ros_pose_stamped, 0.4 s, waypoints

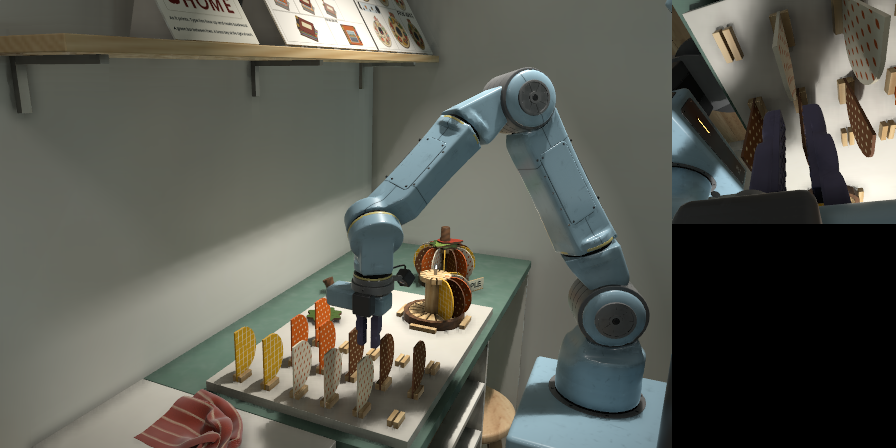R 402 272 144, 0 -1 -100, 100 -4 0, 13. Base. Camera 47 1084 581, 45 -86 -26, -89 -46 0
pose: {position: {x: 0.4015, y: 0.2721, z: 0.1438}, orientation: {x: 0.720, y: 0.694, z: -0.003, w: 0.002}}
gripper: {position: 0.0130}
base: {forward: 0.0000, left: 0.0000, turn_left: 0.000}

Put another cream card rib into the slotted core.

pose: {position: {x: 0.4023, y: 0.2770, z: 0.1386}, orientation: {x: 0.707, y: 0.707, z: -0.004, w: 0.003}}
base: {forward: 0.0000, left: 0.0001, turn_left: 0.000}
